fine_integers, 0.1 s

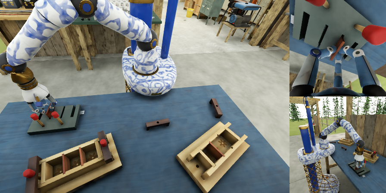R 261 -511 59, 1 0 -100, 0 -100 0, 3, tips 0 -12 146, 7 6 144, -6 6 145. Base. Camera 721 -135 570, -68 15 -72, 17 99 4
26075,-51095,5856,-31409,-33,-82,328,0,-1176,14604,676,563,14448,-627,555,14454,0,0,0

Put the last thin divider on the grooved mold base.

26077,-51105,6630,-31410,-32,-82,0,0,424,13704,-524,-437,13548,566,-422,13541,6,-5,0
